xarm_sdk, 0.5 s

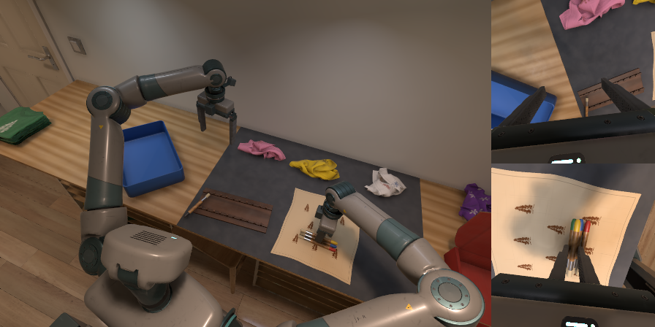R 547 -263 929, 0 0 -100, -99 -14 0, 21. L 619 241 1127, 0 0 -100, 0 -100 0, 128. Base. Camera -1 -242 1820, 59 33 -74, 52 -85 3
right.set_servo_cartesian([546.9, -263.5, 929.0, 179.9, 0.1, -81.7])
right.set_gripper_position(139)
left.set_servo_cartesian([619.4, 240.9, 1127.4, -180.0, 0.1, 0.0])
left.set_gripper_position(850)
base.move(0.0, 0.0, 0.0)

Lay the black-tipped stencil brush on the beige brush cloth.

right.set_servo_cartesian([546.8, -263.1, 939.9, 179.9, 0.1, -81.7])
right.set_gripper_position(119)
left.set_servo_cartesian([619.3, 241.0, 1127.4, -180.0, 0.1, 0.0])
